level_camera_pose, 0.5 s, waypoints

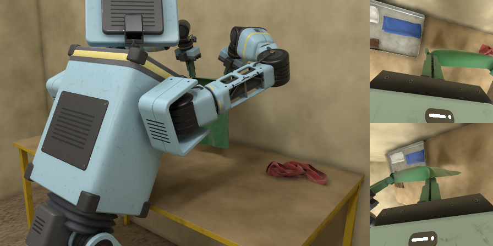R 179 194 1484, -19 84 51, 76 45 -46, 2. L 36 192 1605, 23 94 24, 76 -2 -65, 3. Base. Camera 1366, 0 26 97, 100 -1 0
R545548621481584551576545454002 L509548651523594524576498435003 B500500500

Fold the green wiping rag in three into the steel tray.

R553549631484587547576541450000 L517548661523594525576499435000
